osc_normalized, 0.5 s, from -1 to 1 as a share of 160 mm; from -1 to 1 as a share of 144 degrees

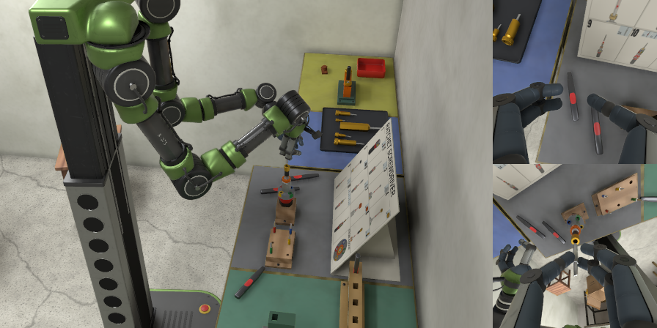R 477 83 1128, -15 9 -98, -43 -90 -2, 4, tips 0 -9 145, 12 17 147, -12 8 146. L 523 281 983, 57 0 -82, 0 -100 0, 32, tips 0 25 130, 12 -24 131, -12 -24 131. Base. Camera 424 -1361 2223, -4 78 -62, 100 4 -2

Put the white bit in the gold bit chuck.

[0.000, -0.003, -0.018, 0.000, 0.000, 0.000, 1.00, 0.000, 0.000, 0.000, 0.000, 0.000, 0.000, 0.000, 0.000, 0.000, -0.004, -0.003, 0.003, 0.000, 0.000, 0.000, 0.49, 0.000, 0.000, 0.000, 0.000, 0.000, 0.000, 0.000, 0.000, 0.000, 0.000, 0.000, 0.000]
